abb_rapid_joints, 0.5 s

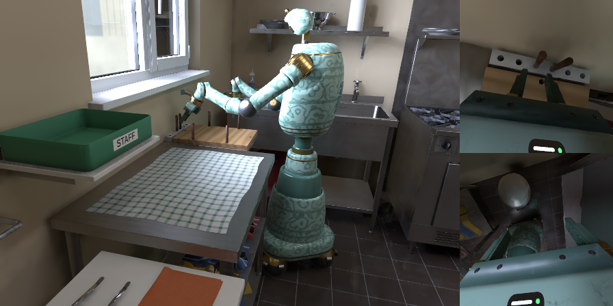R joints 29 -14 14 95 94 154 98, 465 -242 900, 0 0 -100, 0 -100 0, 110. L joints 48 23 -35 78 51 -88 53, 650 237 963, 57 0 -82, 0 -100 0, 36. Torso joints 396. Base. Camera -38 1885 1413, 23 -91 -34, -97 -26 3
T_ROB_R: MoveAbsJ [29.2,-13.9,14.2,94.9,94.2,154.3,97.9], vmax, fine, tool0;
T_ROB_R: g_MoveTo 110.0;
T_ROB_L: MoveAbsJ [48.2,22.8,-34.6,78.2,50.5,-87.9,52.8], vmax, fine, tool0;
T_ROB_L: g_MoveTo 36.0;
Set_torso [395.7];
Set_base [0.0,0.0,0.0];

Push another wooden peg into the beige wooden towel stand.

T_ROB_L: MoveAbsJ [51.0,20.5,-35.5,70.7,48.9,-83.2,49.2], vmax, fine, tool0;
Set_base [0.2,0.0,0.0];
